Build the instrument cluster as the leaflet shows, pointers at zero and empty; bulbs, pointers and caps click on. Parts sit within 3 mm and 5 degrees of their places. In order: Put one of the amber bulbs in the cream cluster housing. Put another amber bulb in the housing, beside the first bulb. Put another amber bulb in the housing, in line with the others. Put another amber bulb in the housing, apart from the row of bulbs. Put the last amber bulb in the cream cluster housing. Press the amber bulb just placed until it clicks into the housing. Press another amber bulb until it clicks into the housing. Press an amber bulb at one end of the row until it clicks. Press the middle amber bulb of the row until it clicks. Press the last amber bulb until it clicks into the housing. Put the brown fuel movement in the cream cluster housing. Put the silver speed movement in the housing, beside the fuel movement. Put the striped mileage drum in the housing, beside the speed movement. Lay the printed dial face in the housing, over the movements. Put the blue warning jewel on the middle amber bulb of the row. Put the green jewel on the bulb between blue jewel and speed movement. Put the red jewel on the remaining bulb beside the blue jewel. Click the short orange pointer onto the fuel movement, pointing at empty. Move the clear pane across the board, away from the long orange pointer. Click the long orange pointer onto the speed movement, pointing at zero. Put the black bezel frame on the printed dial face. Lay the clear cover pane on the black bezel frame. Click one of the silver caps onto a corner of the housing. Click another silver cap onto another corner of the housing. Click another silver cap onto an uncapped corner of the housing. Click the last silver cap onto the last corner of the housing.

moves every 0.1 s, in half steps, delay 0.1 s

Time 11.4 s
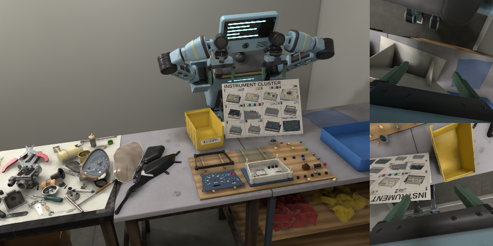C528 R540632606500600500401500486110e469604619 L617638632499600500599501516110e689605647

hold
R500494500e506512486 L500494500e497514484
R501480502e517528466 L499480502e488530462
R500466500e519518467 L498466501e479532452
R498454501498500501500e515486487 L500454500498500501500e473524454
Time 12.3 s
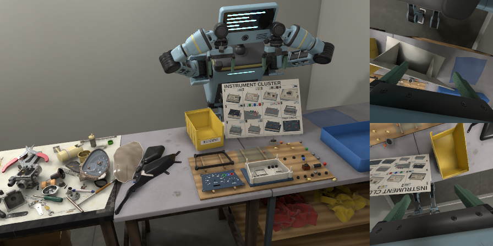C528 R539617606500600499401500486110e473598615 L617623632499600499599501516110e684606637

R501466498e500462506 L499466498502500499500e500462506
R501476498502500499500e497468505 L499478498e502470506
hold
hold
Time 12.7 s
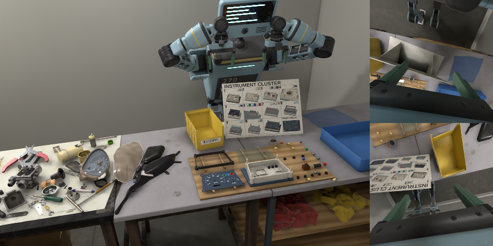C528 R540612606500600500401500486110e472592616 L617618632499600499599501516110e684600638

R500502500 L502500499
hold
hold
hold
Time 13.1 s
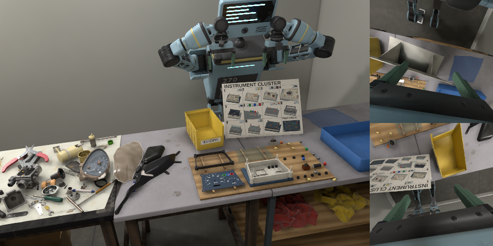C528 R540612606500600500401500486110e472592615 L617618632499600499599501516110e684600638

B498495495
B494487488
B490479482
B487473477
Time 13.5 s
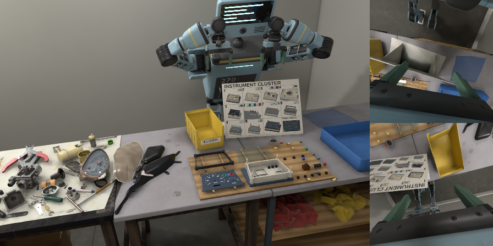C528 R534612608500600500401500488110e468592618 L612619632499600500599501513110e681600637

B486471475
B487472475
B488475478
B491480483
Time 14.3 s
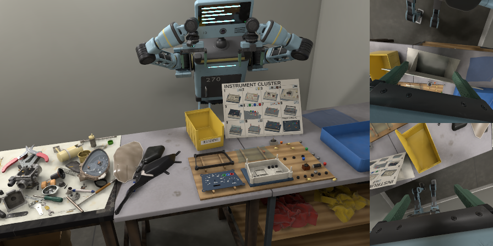C528 R504612618500600500400500499110e438592636 L585618634499600499600501503110e652600631

B503480484
B503474479
B504470477
L500500500 B504469476
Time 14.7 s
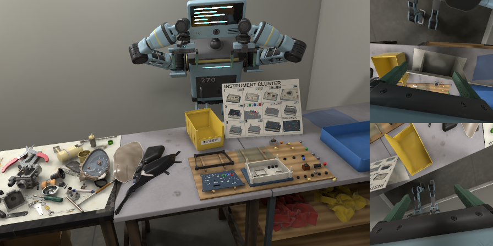C528 R490612619500600500400500504110e428592640 L571618631499600500600501498110e641600626

B503471477
B503476481
B502482486
B501490492
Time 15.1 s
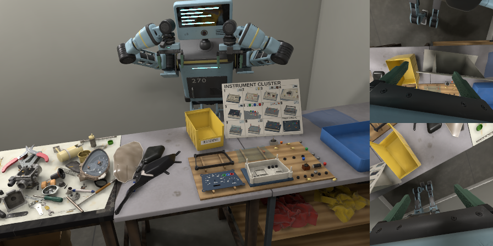C528 R471612622500600500401500510110e410592646 L553618628500600500600500491110e621600618

B501496496
B504494494
B508486487
B512478480
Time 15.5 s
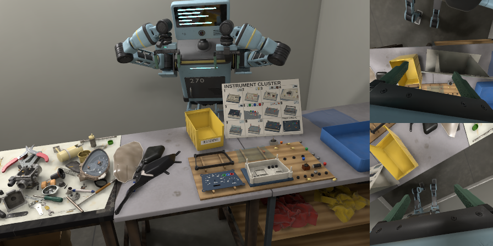C528 R467612622500600500401500512110e405592648 L549618627499600499599501489110e616600616

B515472476
B516470474
B515471475
B513475478
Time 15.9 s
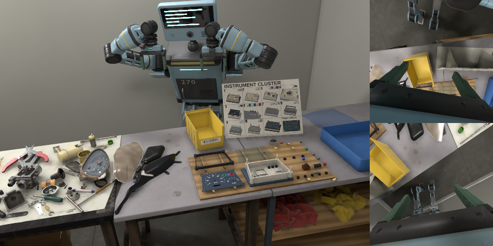C528 R444612621500600500402500521110e384592654 L525618619499600500598501481110e591600602

B510482483
B505490491
B504495495
B509493491
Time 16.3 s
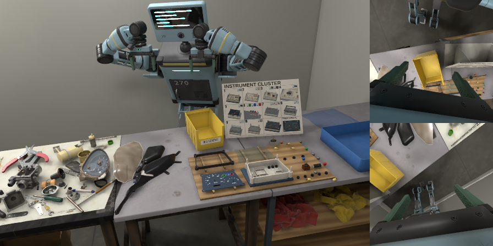C528 R435612622500600500403500524110e376592656 L516618617499600500597501477110e581600597

B519485481
B527476472
B531472468
B530473469
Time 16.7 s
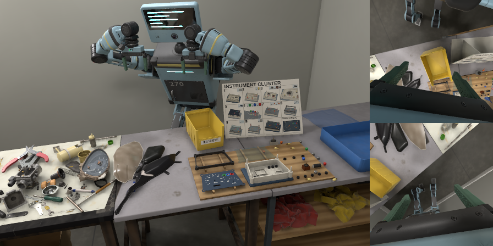C528 R420612620500600500405500530110e366592657 L501618609499600500596501471110e568600588

B524478475
B514487485
B507495493
B512496489
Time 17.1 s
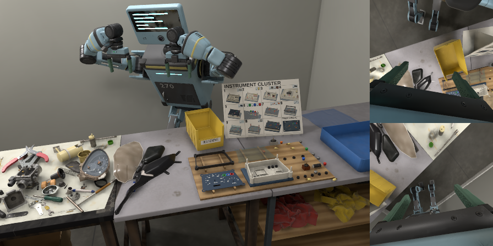C528 R404612618500600500407500536110e351592660 L484618603500600500594500465110e547600576

B526492478
B539486467
B544484464
B539486468
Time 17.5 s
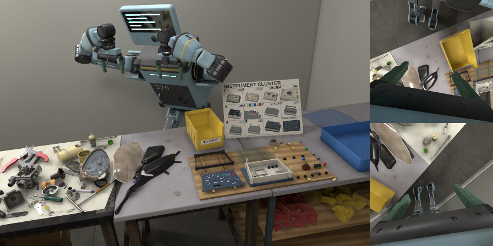C528 R390612614500600500410500543110e342592660 L469618593499600500591501458110e532600564

B526490478
B511497490
B509505491
B520514481
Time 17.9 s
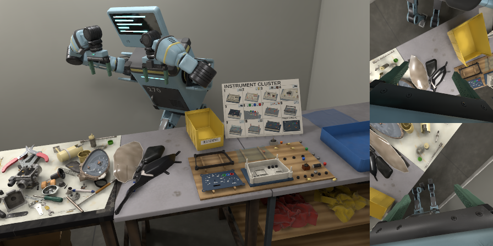C528 R379612612500600500413500548110e331592660 L456618586500600500588500453110e514600550

B533521469
B539523464
B537521467
B527515476
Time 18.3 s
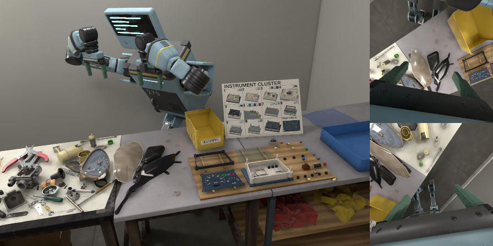C528 R373612601500600500418500557110e331592655 L448619567499600500583501444110e501600527

B512507489
hold
hold
hold
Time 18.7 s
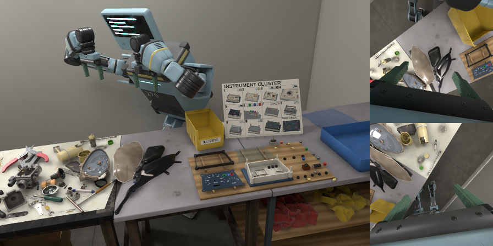C528 R372612601500600500419500559110e330592654 L446618565499600500582501442110e498600522

hold
hold
hold
hold
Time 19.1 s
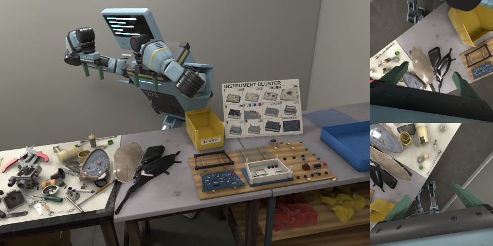C528 R372612601500600500419500559110e330592654 L446618565499600500582501442110e498600523

hold
L501502496502496499500
L501504491504492501500
L502506487507486502500
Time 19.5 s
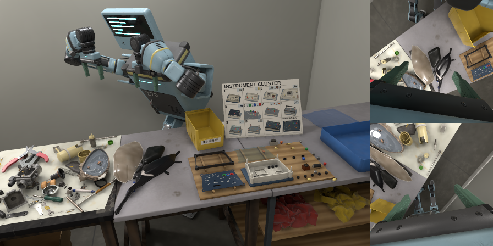C528 R372612601500600500419500559110e330592654 L446619565499600501583501444110e499600523

L502508480509478501500
L504512474511472503500
L507516469515466502500
L509520462517458501500
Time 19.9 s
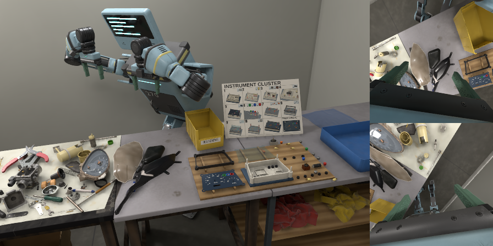C528 R372612601500600500419500559110e330592654 L447621559496599510593507464110e507606521

L512522457519452500500e550542493
L516526451521448500500
L521532445522442497500
L525536440522436495500
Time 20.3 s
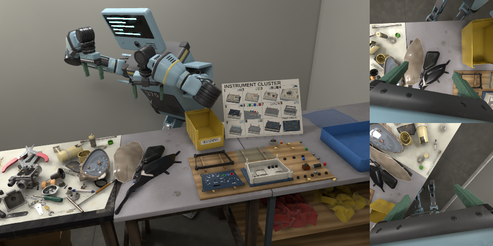C528 R372612601500600500419500559110e330592654 L450627548490597523599509505110e519615520

L533540438524432495500
L541546435525428492500
L550550432524424490500
L559552432523422487500e586534534
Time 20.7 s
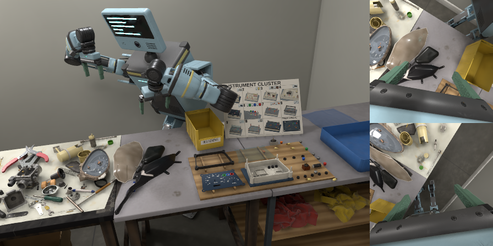C528 R372612601500600500419500559110e330592654 L460638534480592533581497558110e538622525

L569556433524420484500e584528541
L579558436524418482500e584518549
L588556438521418481500e584506556
L599556442519418480500e580496561
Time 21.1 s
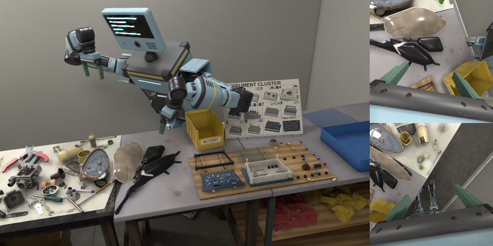C528 R372612601500600500419500559110e330592655 L477650519470589534530475592110e557626536

L608552450518418478500
L616548456518418476500
L622542462515420474500
L625534470511422474500
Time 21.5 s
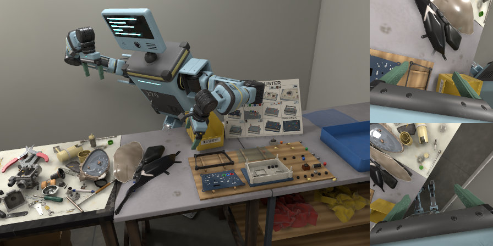C528 R372612601500600500419500559110e330592654 L499660510467590527473463589110e569624547

L629526477509426474500e545456570
L629518483507428475500e535446567
L625510491504432474500
L618500497503438476500
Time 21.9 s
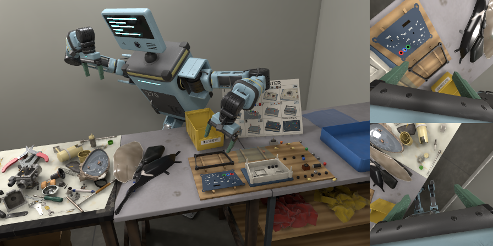C528 R372612601500600500419500559110e330592654 L528665506473595515423469556110e579615562

L613492501501442477500e515452556
L606488503499446477500e506446548
L596484506497452478500e503452543
L586480507498458480500e499456538
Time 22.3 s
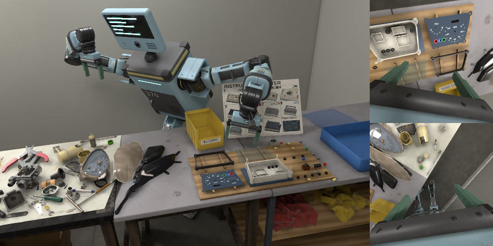C528 R372612601500600500419500559110e330592654 L552663506485599506403484517110e583604574

L572478509497464484500e495458531
L559478509496470487500
L550480508496476489500
L537484505497482490500
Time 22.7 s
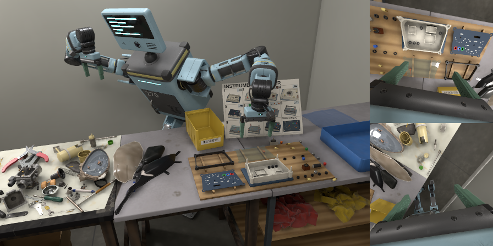C528 R372612601500600500419500559110e330592654 L568657508496600501401496489110e582594583

L524490503498488492500
L513494502
hold
hold
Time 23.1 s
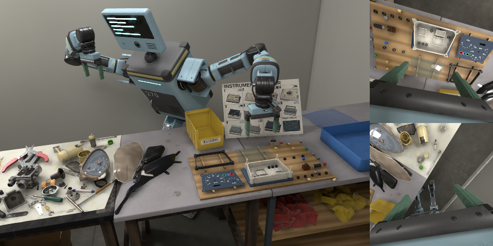C528 R372612601500600500419500559110e330592654 L572656509500600499401500483110e582593585

hold
Le495490497
Le491480497
L501500502500498500500e487472498
Le482466497
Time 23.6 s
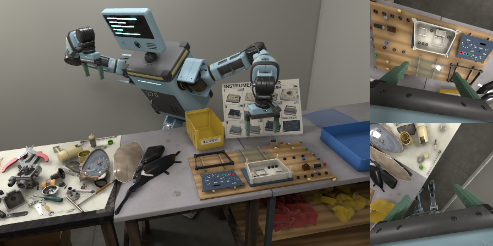C528 R372612601500600500419500559110e330592654 L572656509500600500401500484110e581590584

L500500500e482468495
Le486478496
hold
hold
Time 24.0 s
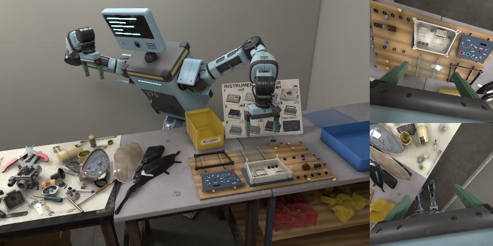C528 R372612601500600500419500559110e330592654 L572656509500600500401500483110e577584584

L500500500500500500460
L504504505499496496460
L510512514498490492460
L520522523493480485460
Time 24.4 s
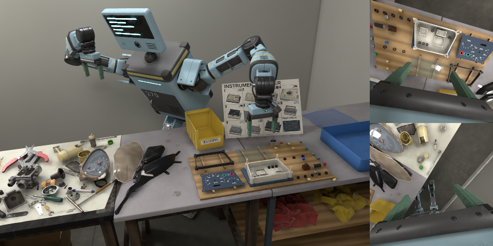C528 R372612601500600500419500559110e330592654 L572656509501600499402501482090e577583584

L530530535489470478460
L537540545485460473460
L543546552480454470468
L545548551479456471500e472462513
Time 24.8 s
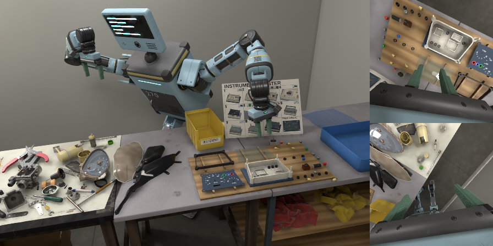C528 R372612601500600500419500559110e330592654 L580664518520598493412515456025e572574590

L543546552477456472500e478472503
L541544552473458475500e500496513
L541540550471460475500e525524528
L542532550467460475500e533534532
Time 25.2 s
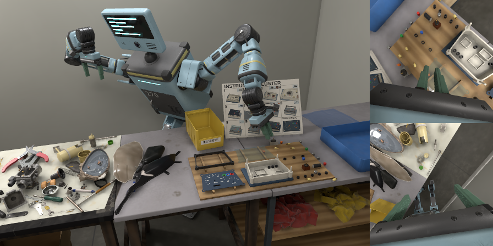C528 R372612601500600500419500559110e330592654 L588673528541590486431520430015e570571592

L544524549463462474500e529534533
L539514545464466478500e525534534
L533508538467472481500e523534533
L525516526477480486500e522534518
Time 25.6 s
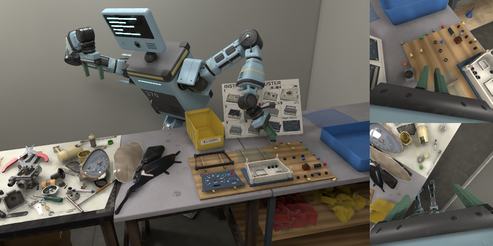C528 R372612601500600500419500559110e330592654 L597679539561576478457509410015e576579599

L515530516487488491500
L507534508494494495500
L502526501498498499500
L500516500
